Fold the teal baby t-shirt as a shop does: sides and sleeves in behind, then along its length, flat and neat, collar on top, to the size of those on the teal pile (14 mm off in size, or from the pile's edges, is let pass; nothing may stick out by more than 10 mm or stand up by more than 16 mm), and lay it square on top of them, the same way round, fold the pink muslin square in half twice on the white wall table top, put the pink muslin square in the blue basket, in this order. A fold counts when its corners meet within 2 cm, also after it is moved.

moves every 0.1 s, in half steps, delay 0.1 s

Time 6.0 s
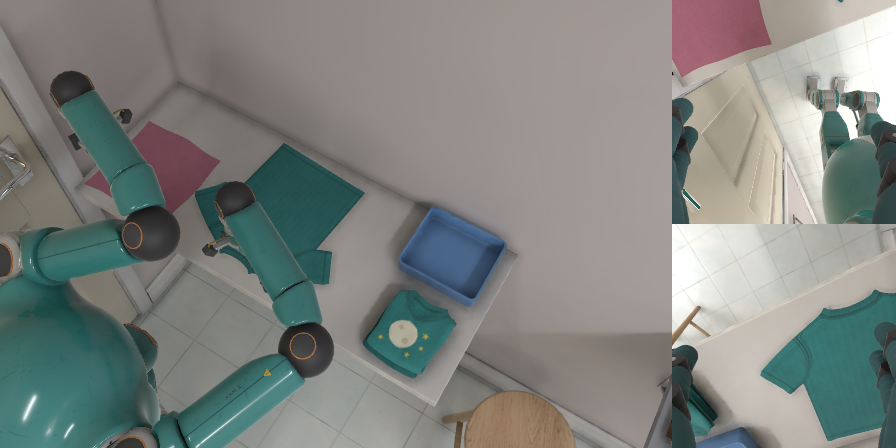C559 R454819418500600500442500581126t500425646i512574647m488574647e488772352 L384786453500600501558501419126t500575645i512426647m488426647e423746392

hold
R507500493
R515500481500502500500
R527500469500506500500
R534500462500506500500
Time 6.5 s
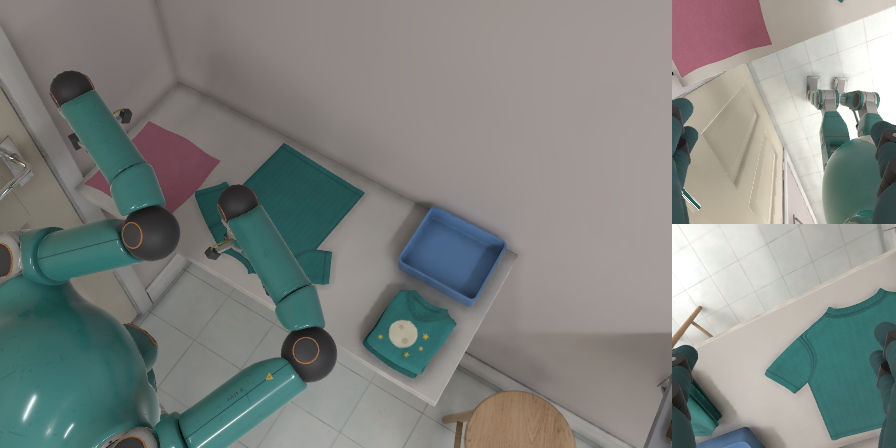C559 R456819415500600500443500582126t500425646i512574647m488574647e489773350 L384786453500600500558500419126t500575645i512426647m488426647e423746392

R541500455500506500500
R544500450500508500500
R550500445500510500500
R553500441500510500500
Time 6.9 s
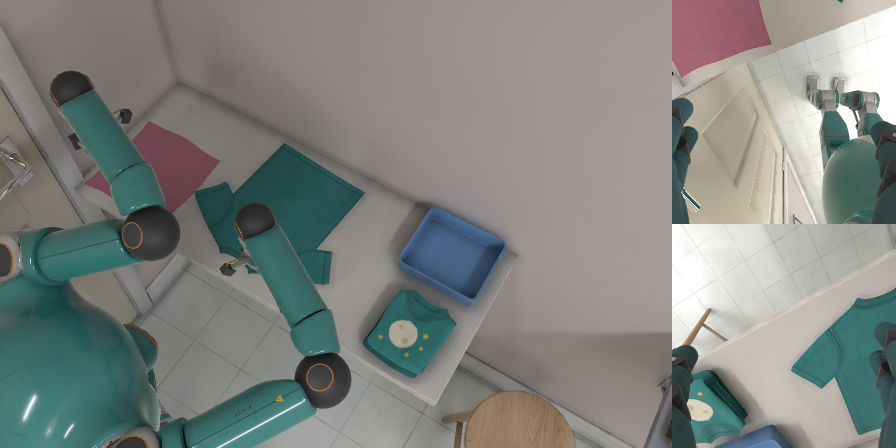C559 R465818405500600500448500585126t500425646i512574647m488574647e495774339 L384786453500600500558500419126t500575645i512426647m488426647e423746393

R555500440498508500500e522498427
R553500441498508500500
R551500441500510500500
R551502443500510500500
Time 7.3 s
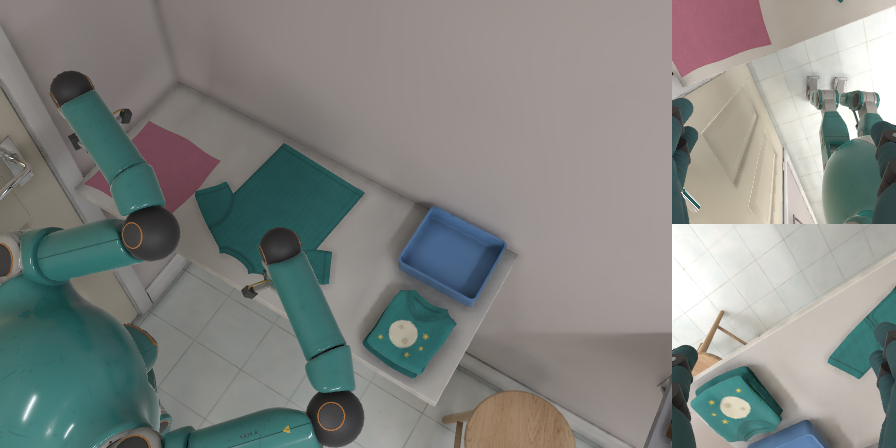C559 R477818392500600500454500589126t500425646i512574647m488574647e500774324 L384786453500600500558500419126t500575645i512426647m488426647e423746392

R546500448500508500500
R541500455498506500500
R534500462498506500500
R529500469500506500500
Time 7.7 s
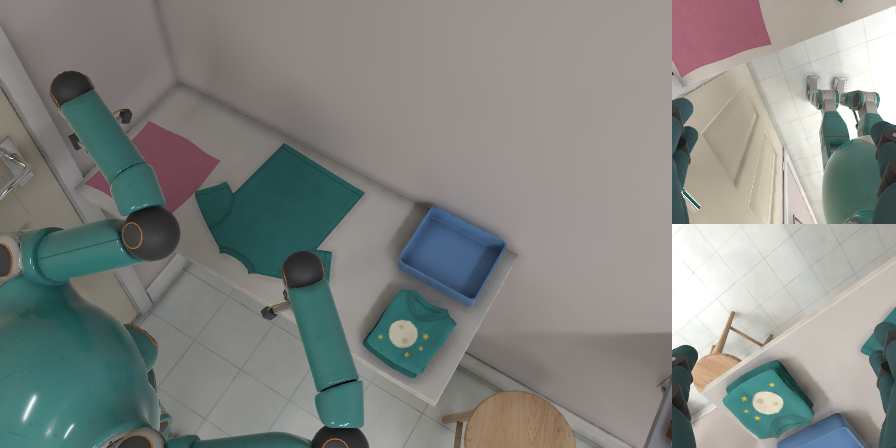C559 R486819381500600500459500591126t500425646i512574647m488574647e501775310 L384786453500600500558500419126t500575645i512426647m488426647e423746392

R519500479
hold
R502500500
hold
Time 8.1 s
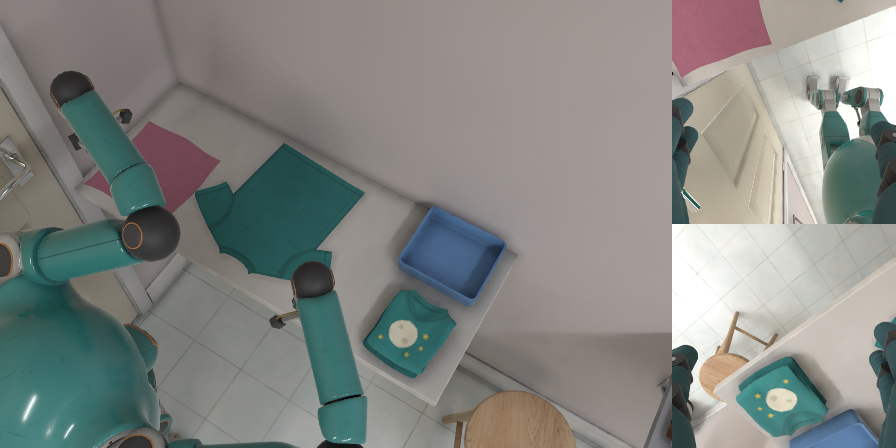C559 R489819378500600500461500592126t500425646i512574647m488574647e502775305 L384786453500600500558500419126t500575645i512426647m488426647e423746392

hold
B503499504
B509496513
B518492526
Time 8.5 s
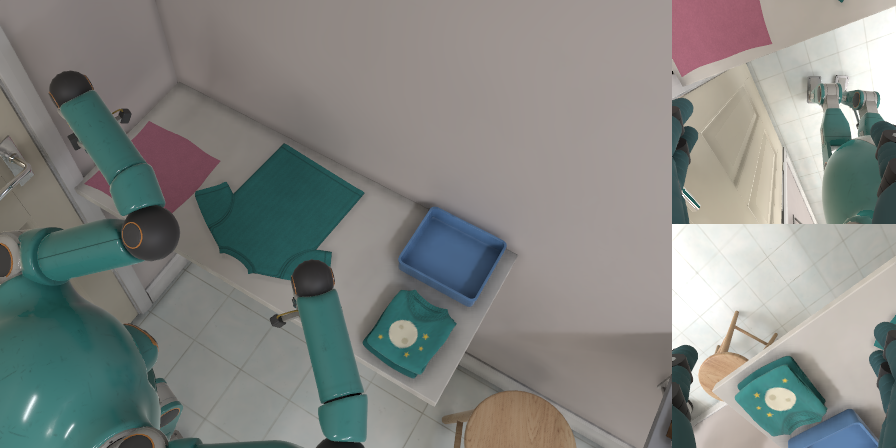C559 R490818379500600500460500592126t500425646i512574647m488574647e502775306 L383786453500600501559500419126t500575645i512426647m488426647e424746393

B528488539
B537485550
B544483559
B549482567
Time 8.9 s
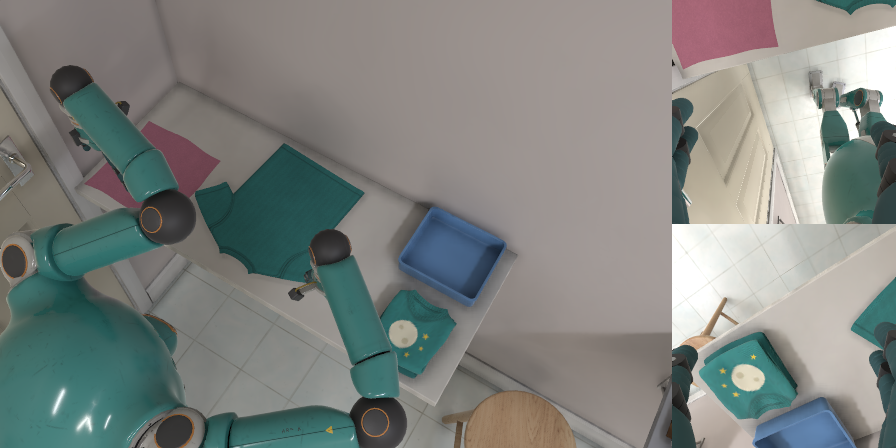C559 R498819397500600500449500586126t500425646i512574647m488574647e517775322 L384786457500600501568500427126t500575645i512426647m488426647e430746401

B553481573
B555480576
B556480577
B554480575
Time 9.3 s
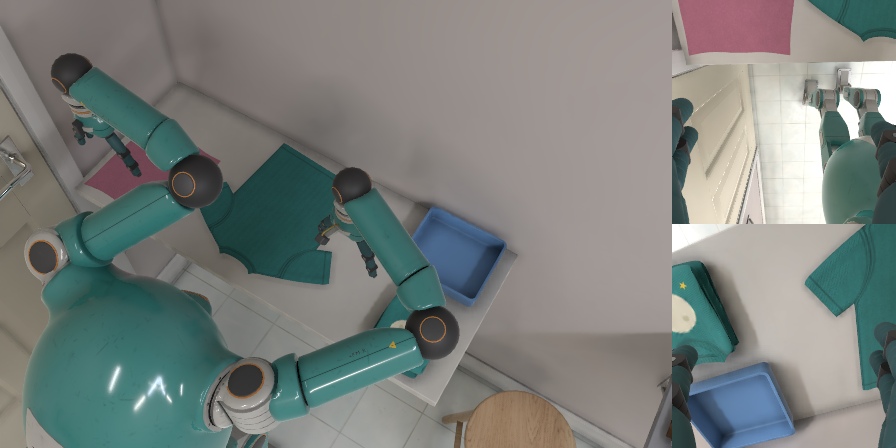C559 R507819430500600500431500573126t500425646i512574647m488574647e541775361 L382786464500600501583500444126t500575645i512426647m488426647e439746419

B551481570
B547482564
B540485556
B533487546
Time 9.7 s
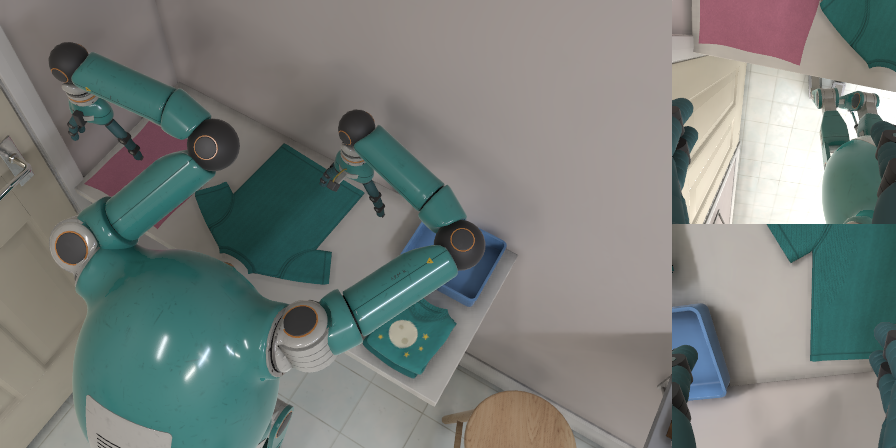C559 R509819463500600500418500557126t500425646i512574647m488574647e557775403 L380786471500600500593500462126t500575645i512426647m488426647e445746438

B524490534
B515494522
hold
hold
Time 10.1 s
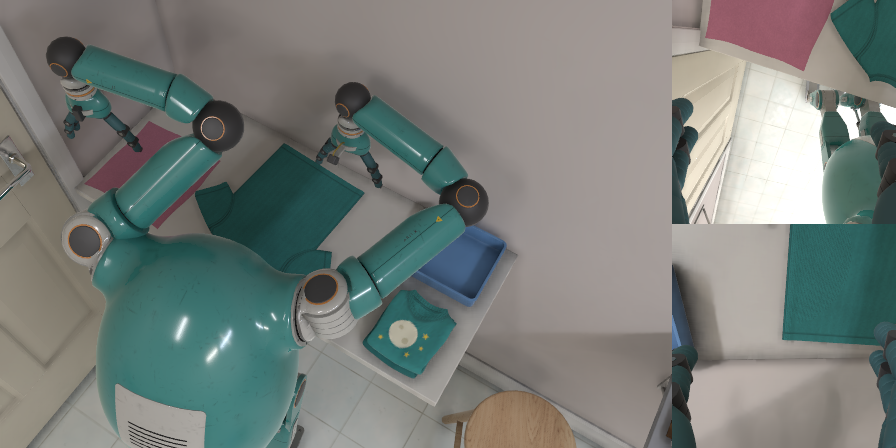C559 R507819478500600500413500549126t500425646i512574647m488574647e561775426 L378786474500600500596501471126t500575645i512426647m488426647e446746448

hold
hold
hold
hold
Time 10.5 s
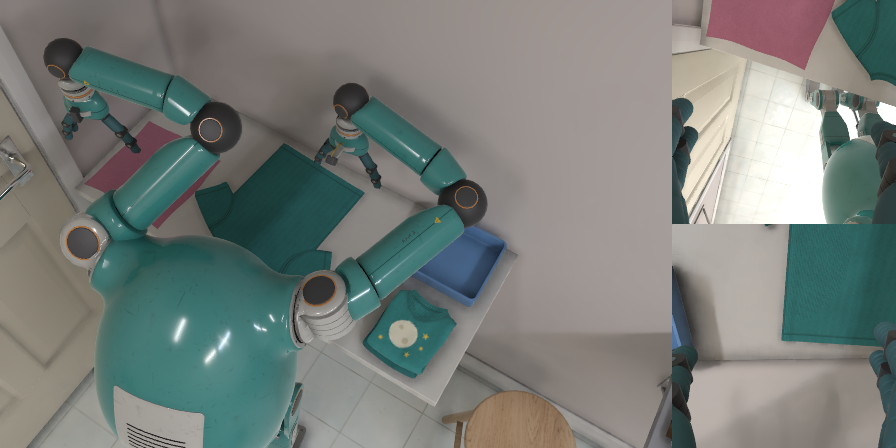C559 R507819477500600500413500549126t500425646i512574647m488574647e561775426 L377786473500600500596500470126t500575645i512426647m488426647e445746448

hold
hold
L517506495500492500500
L537512490500482500500
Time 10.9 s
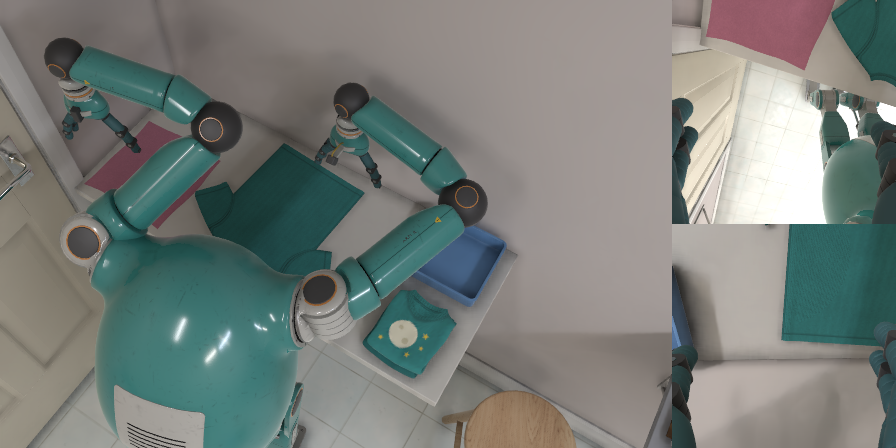C559 R507819477500600500413500549126t500425646i512574647m488574647e561775426 L378786473500600500596500471126t500575645i512426647m488426647e446746449

L554516485500476500500
L560518484500472500500
L556518485500474500500
L544514487500480500500
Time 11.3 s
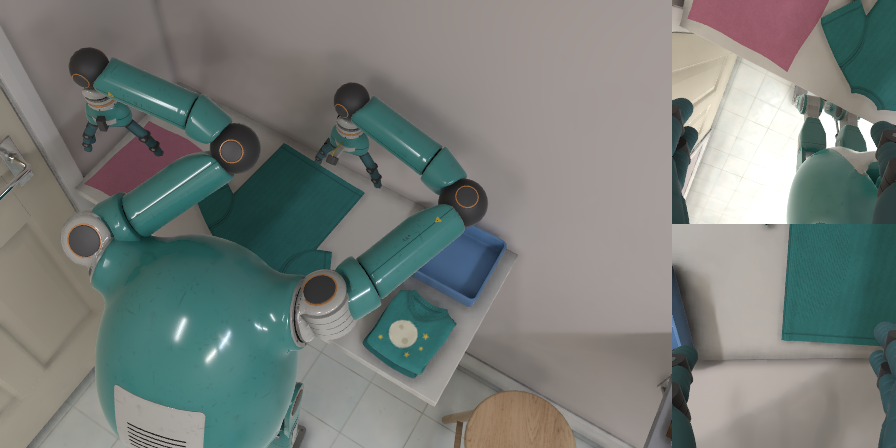C559 R507819477500600500413500549126t500425646i512574647m488574647e561775426 L389790470499600500599501489126t500575645i512426647m488426647e453755444

L525508492500488500500
L508504499
hold
hold
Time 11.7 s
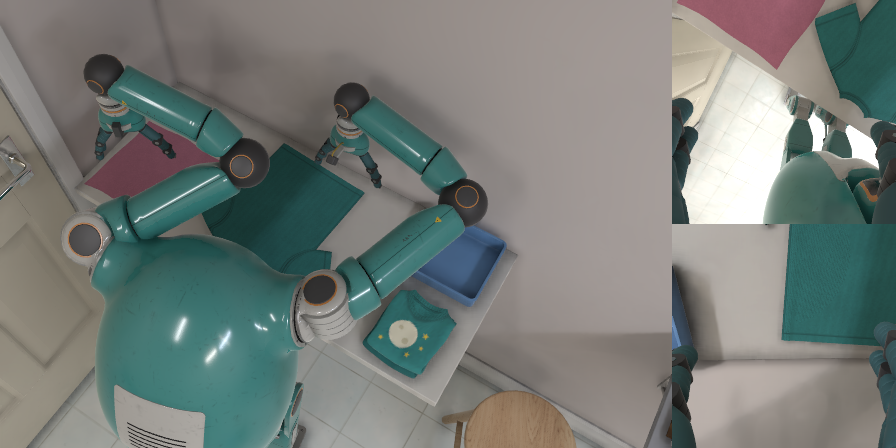C559 R507819477500600500413500549126t500425646i512574647m488574647e561775426 L394791469499600501600501497126t500575645i512426647m488426647e457761440

hold
L501494504502502500500
L505480517512508498500
L510456535526514500500
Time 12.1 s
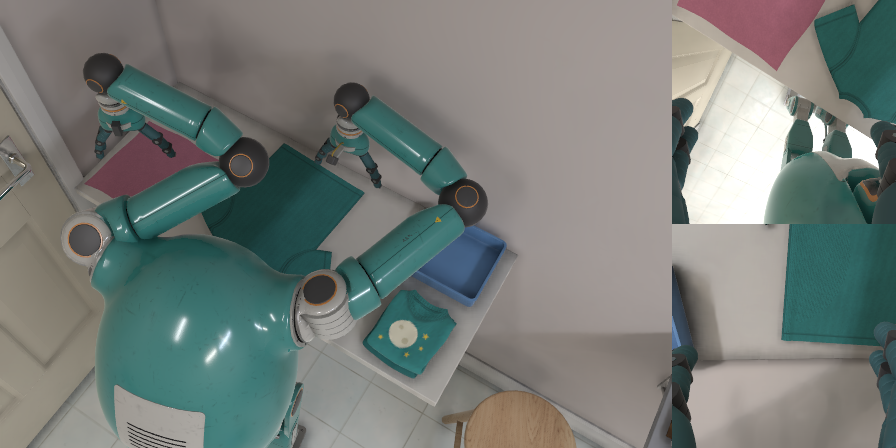C559 R507819477500600500413500549126t500425646i512574647m488574647e561775426 L394790470499600502600501495126t500575645i512426647m488426647e457761440

L516430550541522501500
L524400557553528503500e496474476
L532368558564536506500e496472476
L543336550572542508500e494468475
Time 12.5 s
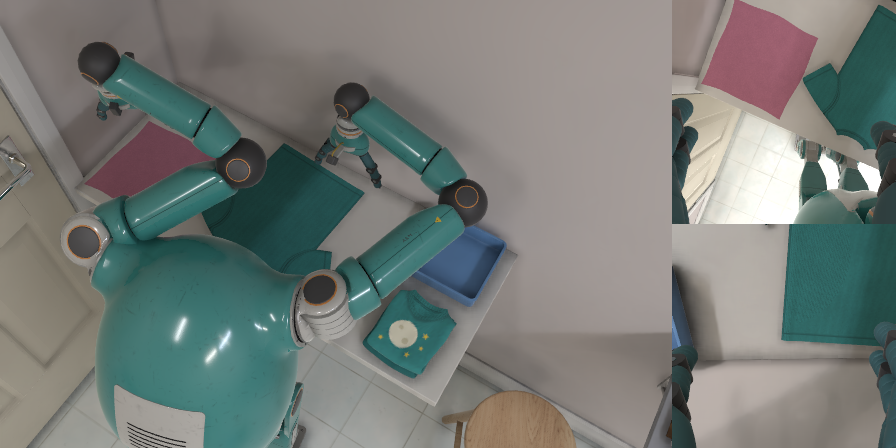C559 R507819477500600500413500549126t500425646i512574647m488574647e561775426 L398773481501594534597507479126t500575645i512426647m488426647e456756436

L552312534577544514500e493466469
L562310522576544520500e493472471
L578318519570544521500e493478481
L594332515562544522500e492482491
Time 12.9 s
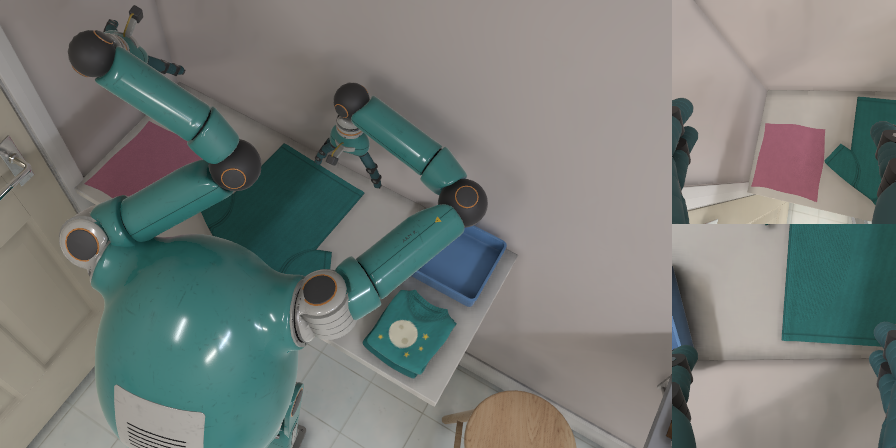C559 R507819477500600500413500549126t500425646i512574647m488574647e561775426 L411732489510563577584536459126t500575645i512426647m488426647e455750430

L608346504555546523500e493484493
L617356487553548524500e492482491
L623372471549548524500e493486493
L625390459544546523500e495488493
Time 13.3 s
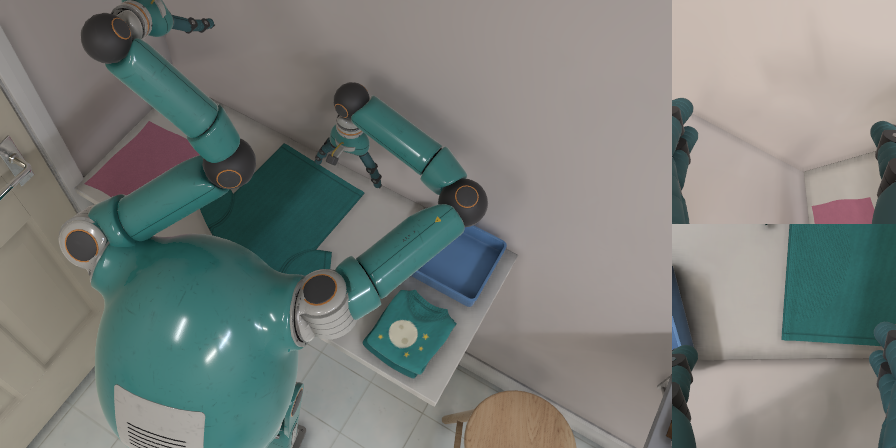C559 R507819477500600500413500549126t500425646i512574647m488574647e561775426 L434699488530533590560567455126t500575645i512426647m488426647e453745428

L622410451538544524500e495488493
L612430445532540523500e495490495
L601450447526538520500e495492497
L585464451521532519500e495492497
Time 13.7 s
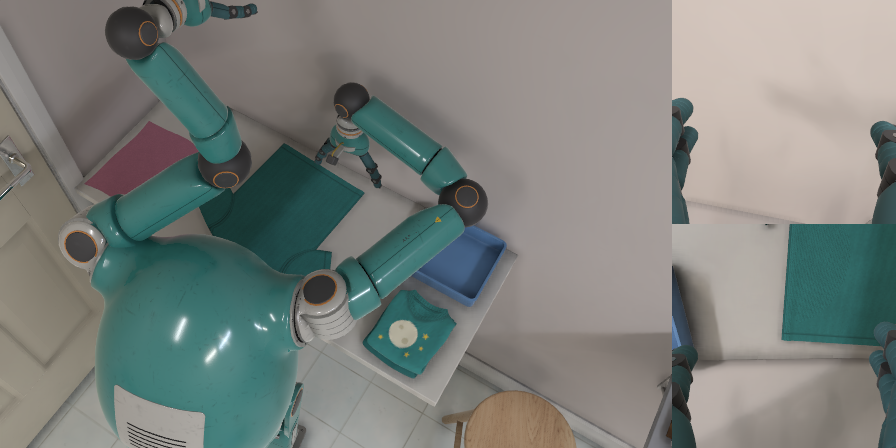C559 R507819477500600500413500549126t500425646i512574647m488574647e561775426 L460681477551518584532586461126t500575645i512426647m488426647e451742427

L570476458517526515500e495494497
L554486469512520512500e498496498
L533492480507514507500e499498496
L514496489505508503500e500498498
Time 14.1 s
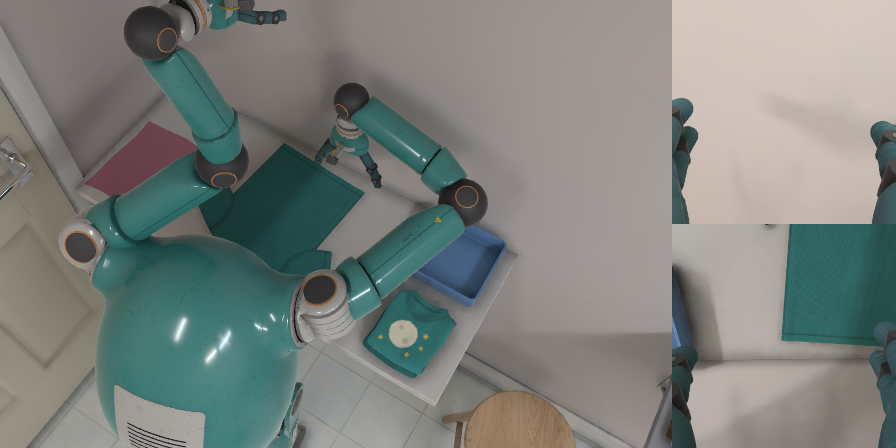C559 R507819477500600500413500549126t500425646i512574647m488574647e561775426 L474676469563516576516593467126t500575645i512426647m488426647e450741426

hold
hold
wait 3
L498496500500500498500
L494490499504502497500
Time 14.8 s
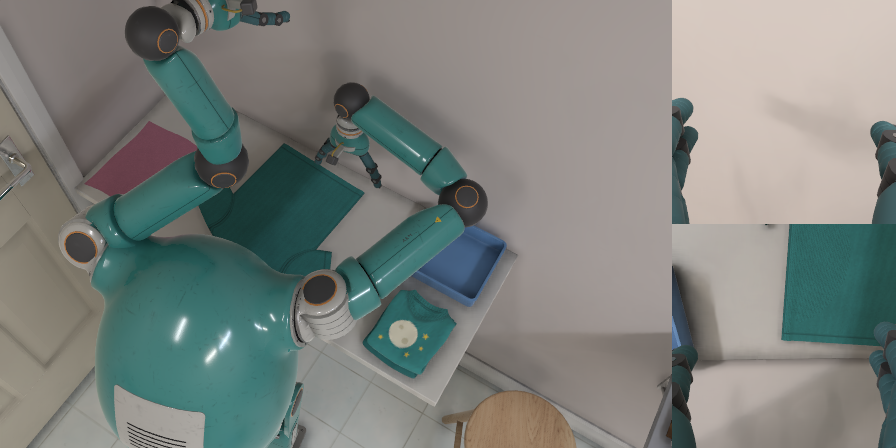C559 R507819477500600500413500549126t500425646i512574647m488574647e561775426 L475676468565516575514594468126t500575645i512426647m488426647e450740426

L489484498507504495500e496498515
L485476496511504492500e494498523
L483470495513506492500e490496526
L480466489517508491500e488494528
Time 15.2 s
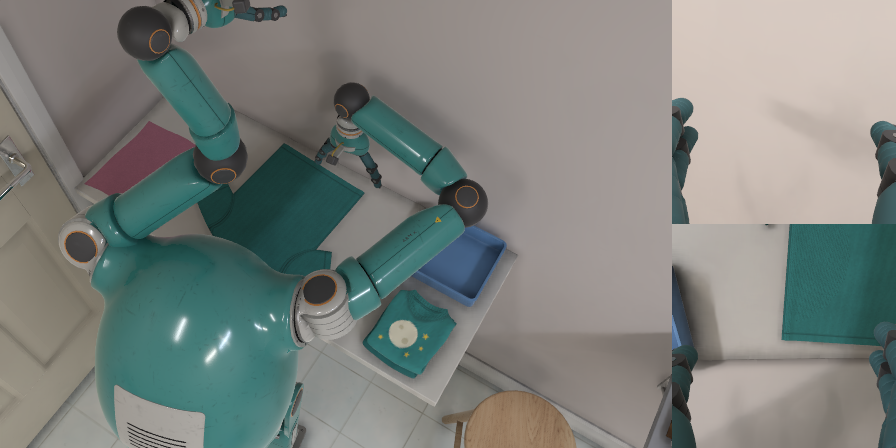C559 R507819477500600500413500549126t500425646i512574647m488574647e561775426 L473673467567510574517594472126t500575645i512426647m488426647e450740428

L475462484523508490500e489496532
L474460478527508489500e486498539
L475462474529510491500e483498541
L478464467532512495500e479498546
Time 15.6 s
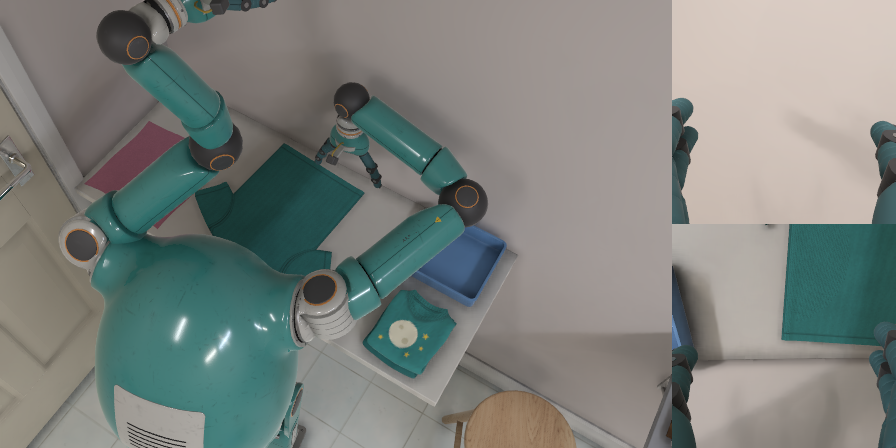C559 R507819477500600500413500549126t500425646i512574647m488574647e561775426 L469664464571493570523596486126t500575645i512426647m488426647e447739435

L483470458536512498500e478498548
L490480451539512502500e476502553
L499494447542512507500e473506557
L511510443543512513500e469508560
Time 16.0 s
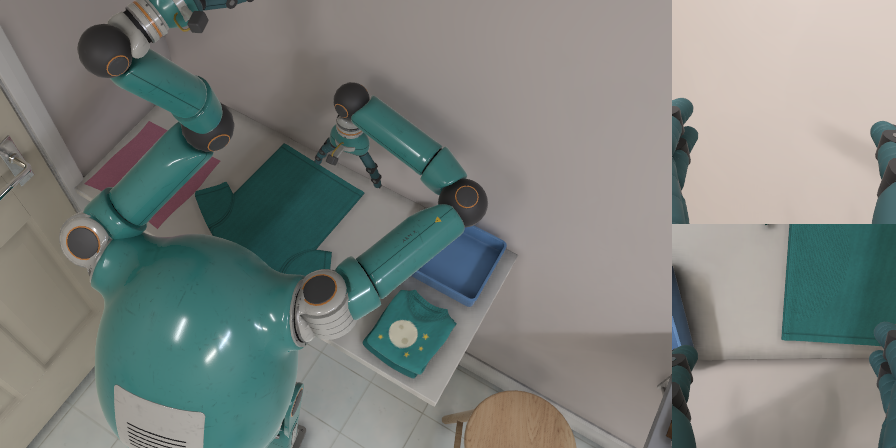C559 R507819477500600500413500549126t500425646i512574647m488574647e561775426 L465658455576475560524597509126t500575645i512426647m488426647e442739446

L525530441544512521500e465512560
L539552443543512527500e463514561
L552576449540512536500e462518561
L560602458538512544500e459520560
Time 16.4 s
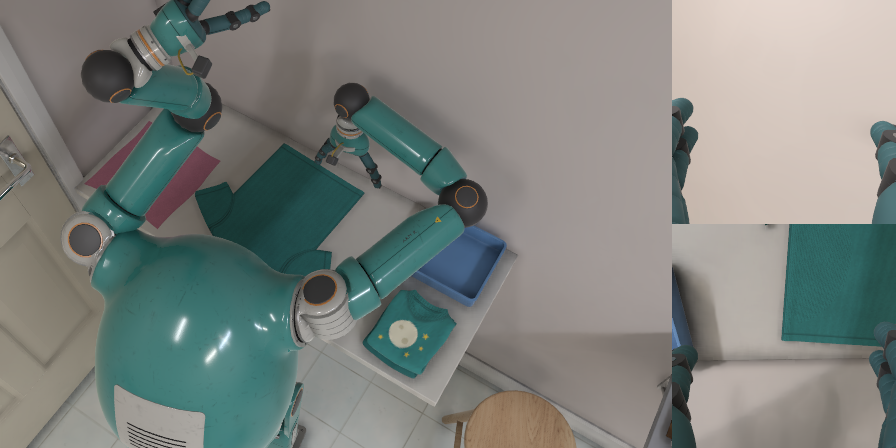C559 R507819477500600500413500549126t500425646i512574647m488574647e561775426 L471664442584470545512592539126t500575645i512426647m488426647e435741459

L566630473535512551500e457526560
L564652483530512556500e455528558
L558674496523510563500e452528555
L546692511517510568500e450530551
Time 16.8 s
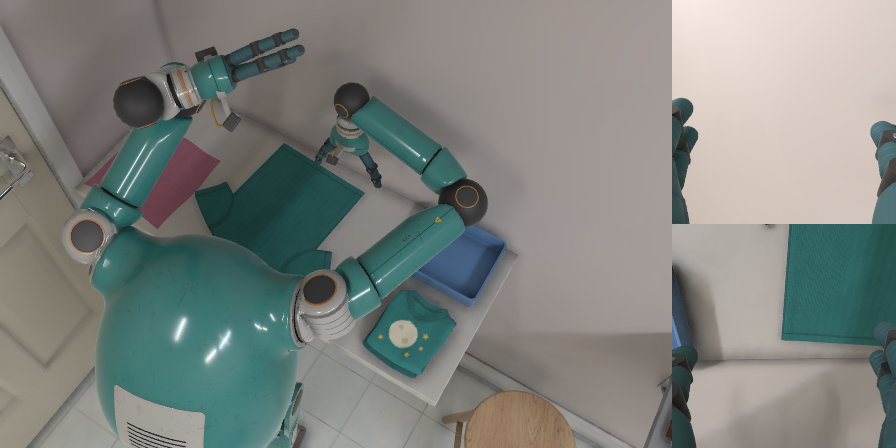C559 R507819477500600500413500549126t500425646i512574647m488574647e561775426 L485691436594493533485578561126t500575645i512426647m488426647e426747471

L530704519510508571500e449532549
L508710525504508572500e450532543
L487710529498506573500e450532539
L464706528492504572500e453534534
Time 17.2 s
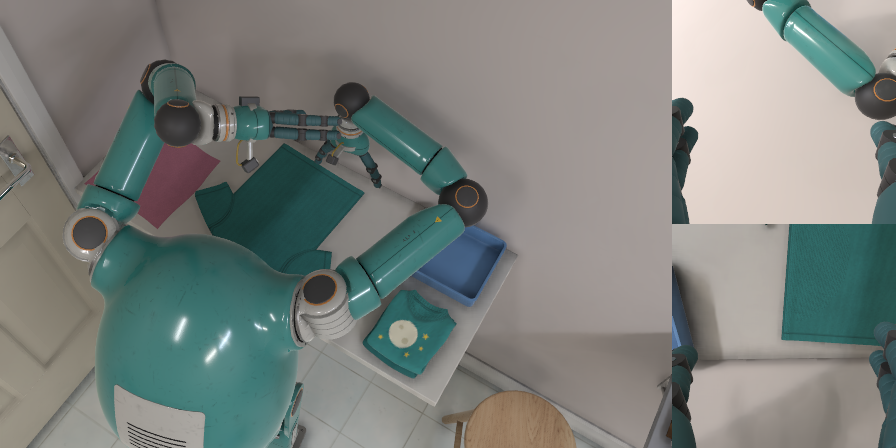C559 R507818477500600500413500549126t500425646i512574647m488574647e561775426 L491736439588537529454556569126t500575645i512426647m488426647e415753482

L445692525487502571500e455534532
L430676518485502567500e456530526
L421658511482500564500e453526524
L414636506481498558500e457524519
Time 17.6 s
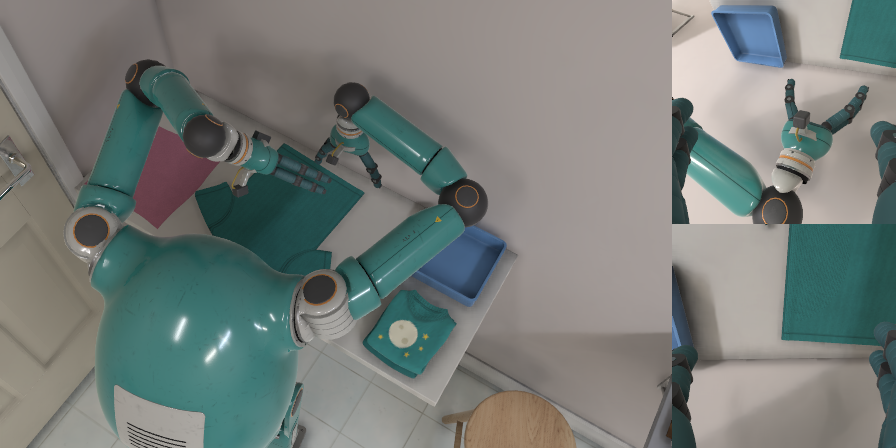C559 R507819477500600500413500549126t500425646i512574647m488574647e561775426 L479779445558578522432531567126t500575645i512426647m488426647e405761489

L413614500481498554500e466526516
L416594496482498548500e470524513
L424576492483498541500e469518511
L434558491483498533500e475514506
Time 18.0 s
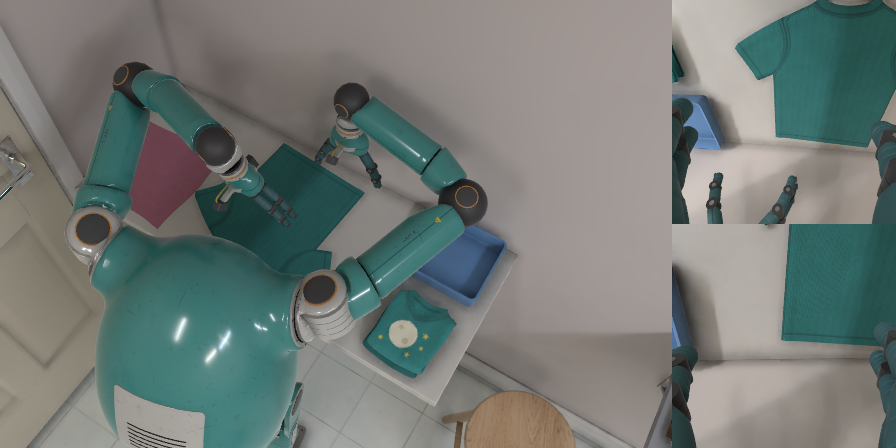C559 R507819477500600500413500549126t500425646i512574647m488574647e561775426 L460805445523597511423511563126t500575645i512426647m488426647e397766492

L446542491486498527500e483514505
L460528492491498520500e488510504
L475516496496498513500e494502501
L489510498497498507500e498502500
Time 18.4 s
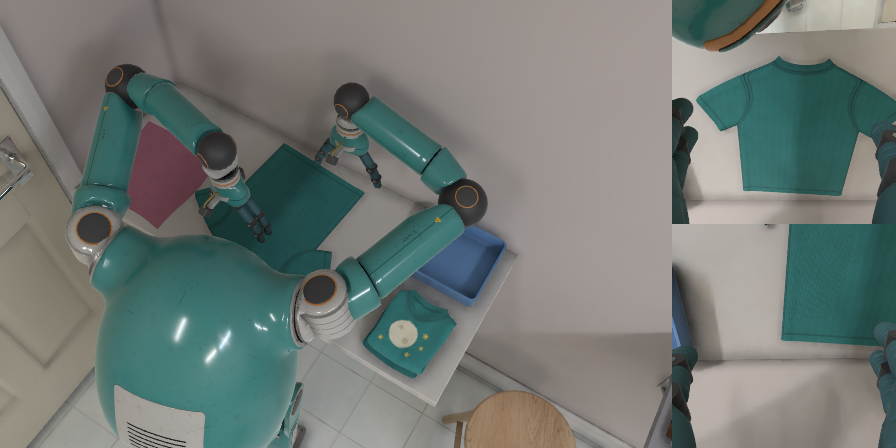C559 R507818477500600500413500549126t500425646i512574647m488574647e561775426 L447815443503600501421502561126t500575645i512426647m488426647e392769494

L498502498
hold
hold
Rt500501500i500499500m500499500 L502500500t500499500i500501500m500501500
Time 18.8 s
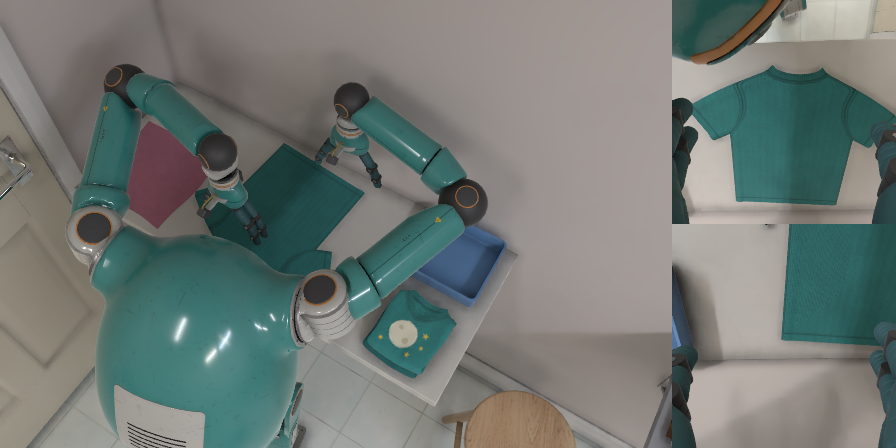C559 R507819477500600500413500549126t500425646i512574647m488574647e561775426 L445816442500600500420500560126t500575645i512426647m488426647e392769494

R503504504t500509500i500491500m500491500 L508502501t500491500i500509500m500509500
R503508506t500512500i500488500m500488500 L516504499500498500500t500488500i500512500m500512500
R503510508500502500500t500511500i500489500m500489500 L520506499500494500500t500489500i500511500m500511500
R504510510t500508499i500490499m500490499 L524506498500494500500t500491500i500511500m500511500
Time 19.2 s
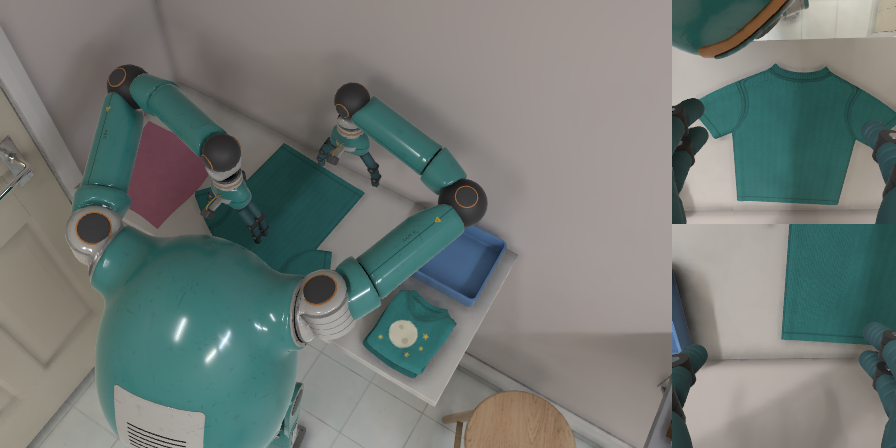C559 R507820478500600500413500549112t500435646i512564647m488564647e561776426 L448817442500600500419500559113t500566646i512436647m488436647e393769494

R506512509t500507500i500489500m500489500 L528506499500494500500t500493500i500511500m500511500
R506514509500502500500t500506500i500489500m500489500 L530508499500494500500t500494500i500511500m500511500
R506516511t500506500i500488500m500488500 L532510499500492500500t500494500i500511500m500511500
R506516513500502500500t500507500i500489500m500489500 L534510498500492500500t500494500i500511500m500511500
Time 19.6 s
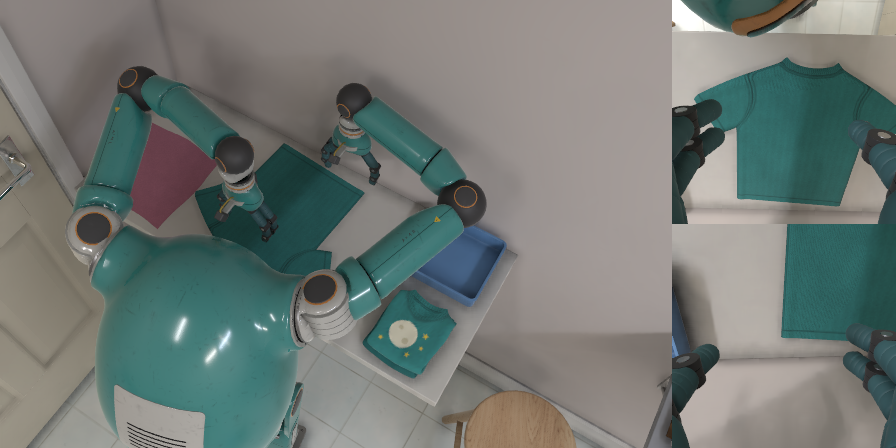C559 R508822480500600500414500551092t500443646i512552647m488552647e561777427 L453818442499600500417500555092t500557646i512448647m488448647e399770493

R506518513500502500500t500507500i500489500m500489500 L538510498500492498500t500493500i500511500m500511500
R506520511500502500500t500508500i500488500m500488500 L540512497500490498500t500492500i500511500m500511500
R506520513500502500500t500509500i500488500m500488500 L542514499500490500500t500491500i500512500m500512500
R506522513500502500500t500509500i500488500m500488500 L542516499500490500500t500491500i500512500m500512500
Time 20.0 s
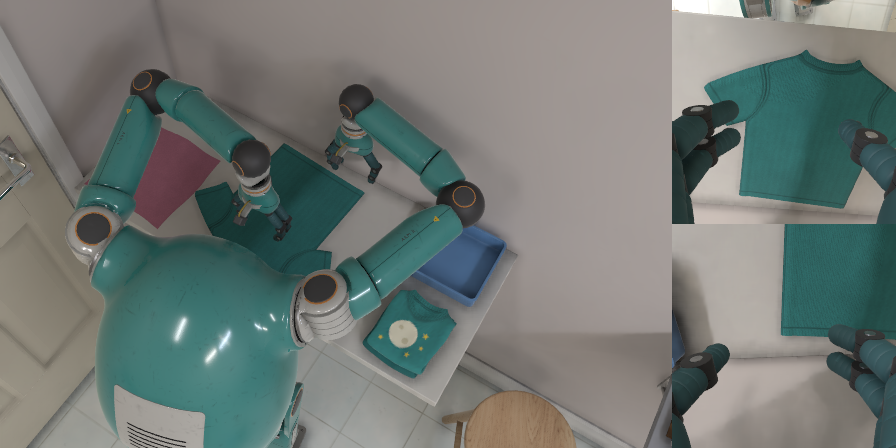C559 R510826483500600500415500552070t500451646i512539647m488539647e560779428 L462821442500600500413500549071t500549646i512461647m488461647e405771492

R506524513500502500500t500509500i500488500m500488500 L544518499500490500500t500491500i500512500m500512500
R506524511502504500500t500509500i500488500m500488500 L544518497500488500500t500491500i500512500m500512500
R506524511t500512500i500494500m500494500 L544520497500488498500t500489500i500506500m500506500
R506526509500502500500t500512500i500495500m500495500 L544522499500490498500t500488500i500506500m500506500
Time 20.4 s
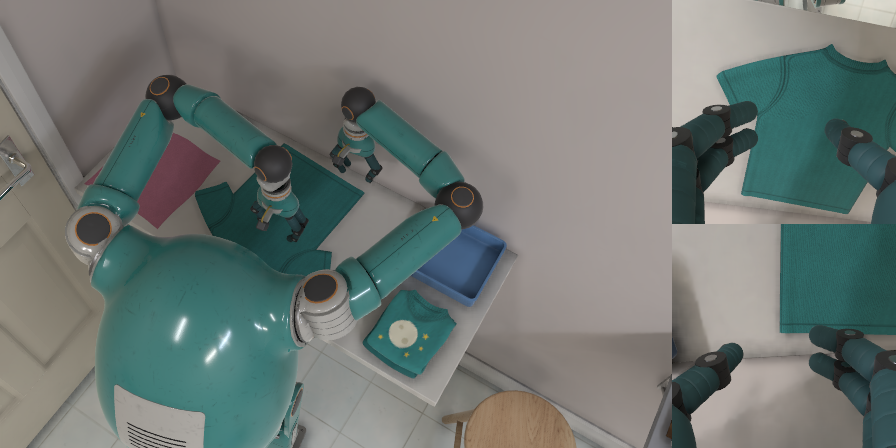C559 R511831485500600500416500554046t500462646i512525647m488525647e560781429 L471825441500600500409500542047t500538646i512474647m488474647e413772489

R506528511500502500500t500512500 L544524499500490500500t500487500
R506528509500504500500t500503499i500496499m500496499 L542526497500488500500t500496499i500505499m500505499
R505526507t500513496i500489497m500489497 L540528497500488500500t500486495i500512496m500512496
R503526508500502500500t500503499i500498499m500498499 L538530500500488498500t500495499i500503499m500503499
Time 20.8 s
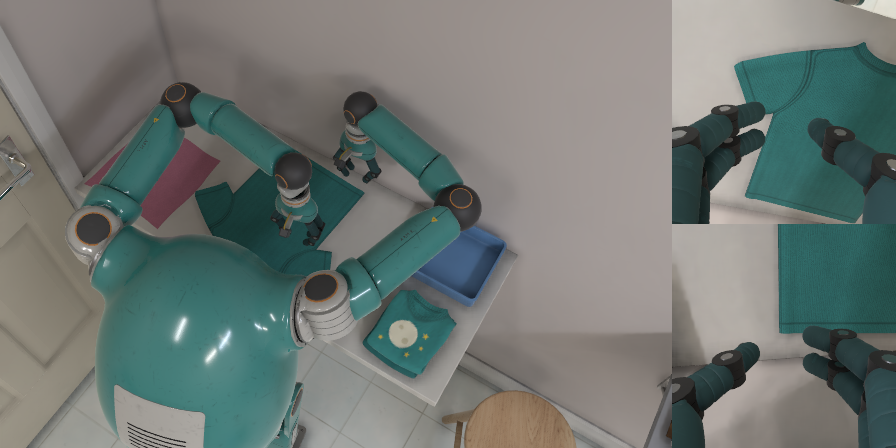C559 R512837488500600500417500556031t500473645i512521647m488521647e560784429 L481830441500600500406500534031t500527646i512479647m488479647e420775487

R501526508500502500500t500513497i500493498m500493498 L536532498500490498500t500486497i500507498m500507498
R501526506500504500500t500499502i500506502m500506502 L532532499500490500500t500502502i500494502m500494502
R503526504i500505501m500505501 L528534499500490500500
R503524504t500495502 L526534498500490500500
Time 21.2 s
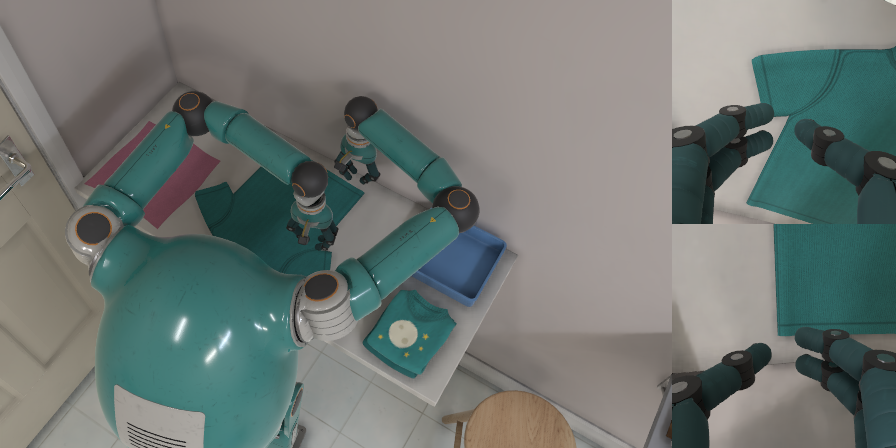C559 R513843489500600500418500557019t500481644i512517646m488517646e560787430 L488837441500600500404500527018t500518644i512483645m488483645e426779484

R502522502500502500500e500504500 L520534499500492500500
R502522502e500502500 L516532499502492498500
R500520502500502500500 L512532500500492498500t500501500i500499500m500499500
R500520500500502500500 L510532500500492500500
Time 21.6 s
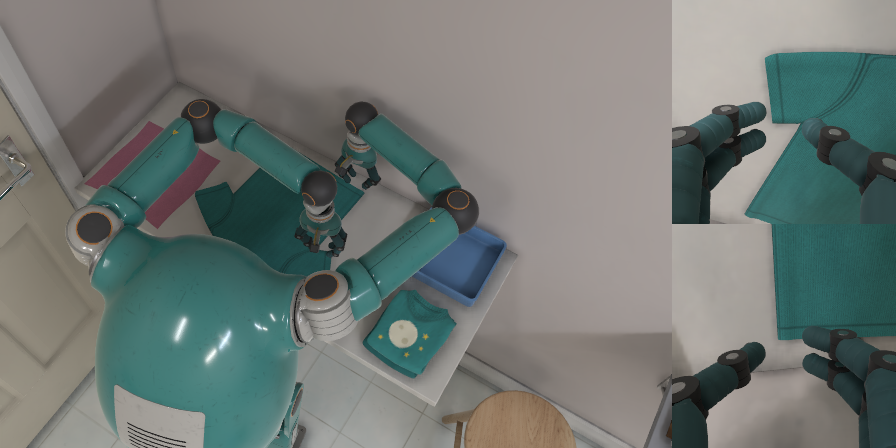C559 R513848490500600500419500558027t500477645i512522646m488522646e560789430 L492845440500600500402500520026t500522645i512479647m488479647e430783482

R500516500 L506528501500494500500
R500514500 L504526499500494500500
R500512502500502500500 L502522500500494500500e504506497
R500510502 L502518500500496500500
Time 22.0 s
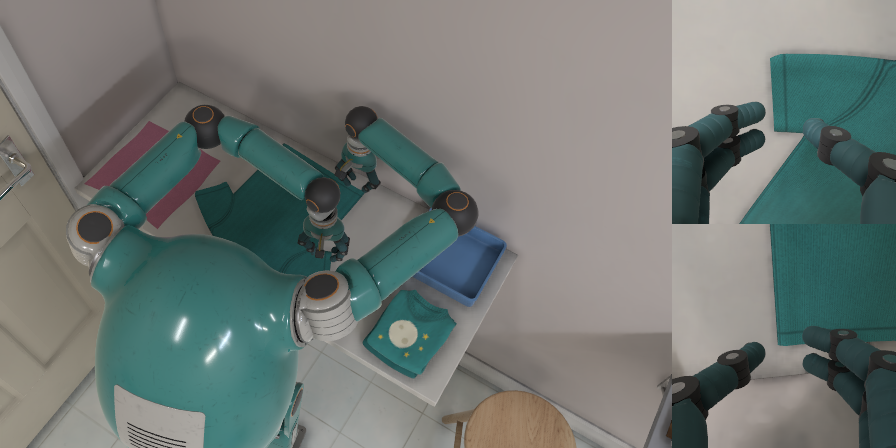C559 R513851490500600500419500559027t500477645i512522646m488522646e560791430 L493851440500600500401500516028t500523645i512478647m488478647e431787482

R500506500 L502510500
hold
hold
hold
R500504500 L500502500
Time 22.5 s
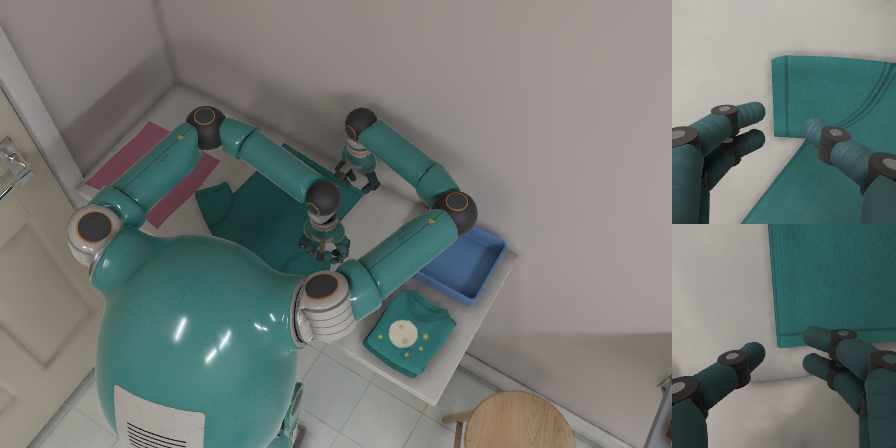C559 R513852490500600500420500560027t500477645i512522646m488522646e559791430 L494852440500600500401500514028t500523645i512478647m488478647e431787481

R500508500 L500508500
R500514500 L500514500
R500520500 L500520500
R500524500 L500526500
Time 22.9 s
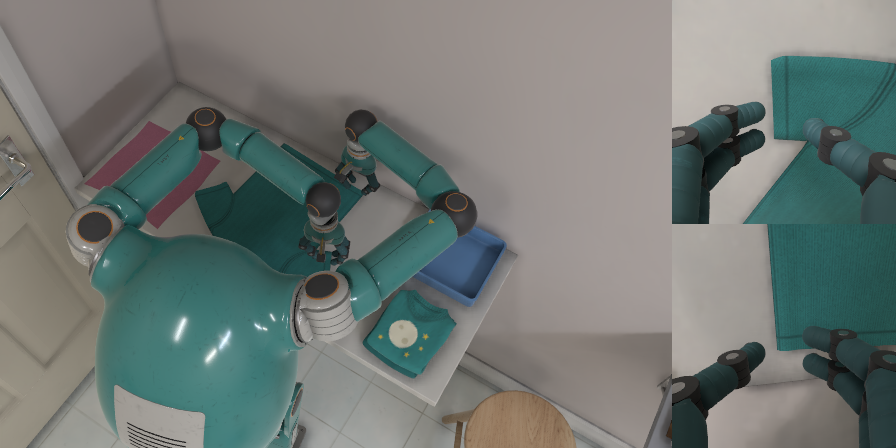C559 R513855490500600500420500560027t500477645i512522646m488522646e559792430 L494854440500600500401500514028t500523645i512478647m488478647e431788481

R498528500 L498528500
R498530500 L500530500
R500530500 L500530500
R500526500 L500526500
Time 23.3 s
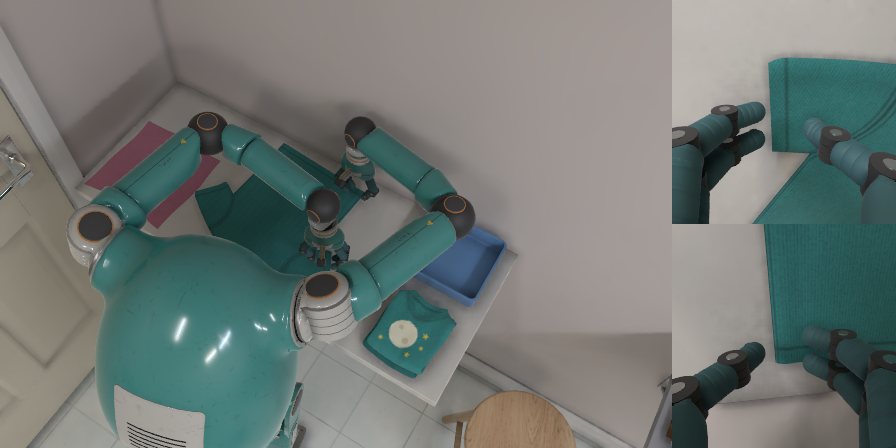C559 R513861490500600500420500560027t500477645i512522646m488522646e559795431 L494861440500600500401500514028t500523645i512478647m488478647e431792481

R500522500 L500522500
R500516500 L500516500
R500510500 L500510500
hold
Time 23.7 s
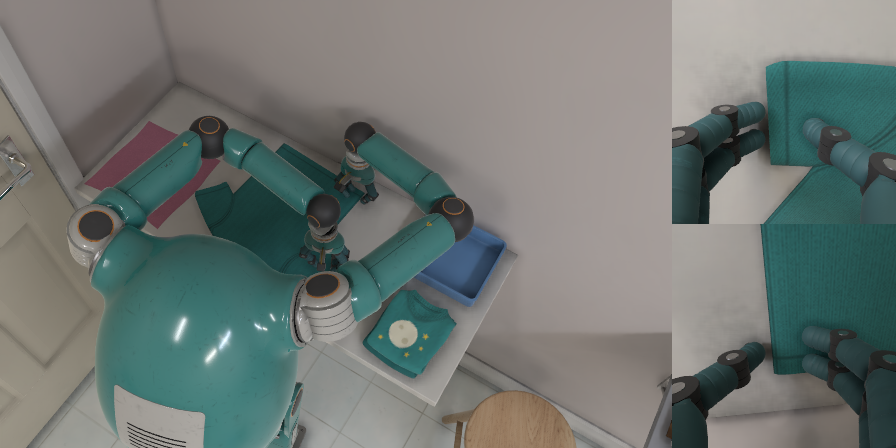C559 R513865490500600500420500560027t500477645i512521646m488521646e559798431 L494865440500600500401500515028t500523645i512478647m488478647e432795481

Ri500501501m500501501
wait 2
R502506500500500500500i500502501m500502501 L500502500
R502506500502500502500 L500504502
R502506500503500504500 L500506500
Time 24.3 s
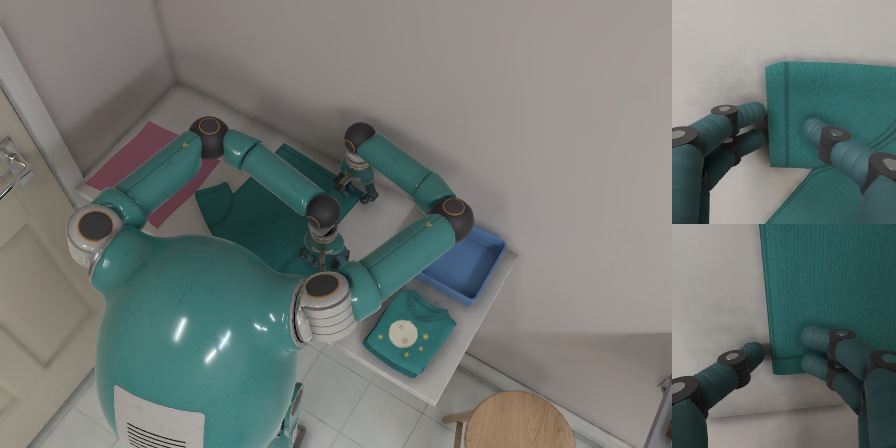C559 R513865490499600501420499560026t500477645i512521646m488521646e559798430 L494865440500600500401500515028t500523645i512478647m488478647e432795481

R502506500503500504500m500503502 L500506500
Ri500503501
hold
Ri500502501 Lt500501501
hold
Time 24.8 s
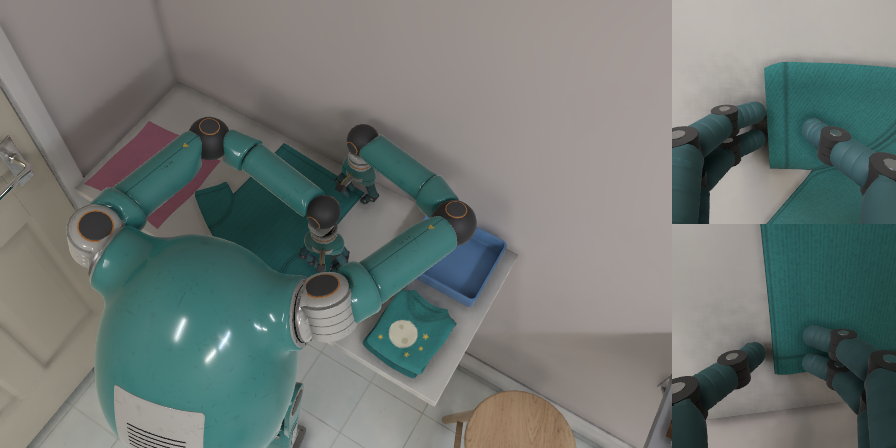C559 R513864490497600503420496560027t500477645i512522647m488521647e560798429 L494866440500600500401500515027t500522645i512478647m488478647e432795481

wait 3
R498506500t500503500i500496500m500496500 Lt500497501i500504500m500504500
Rt500504500i500495500m500494500 L496504503t500496500i500505500m500505500
R496506503t500505500i500494500 L494504503t500496500
R496506503t500504500i500495500m500496500 L494504501i500502500m500502500
R496506503t500503499i500497499m500497499 L496504501t500488496i500509497m500509497
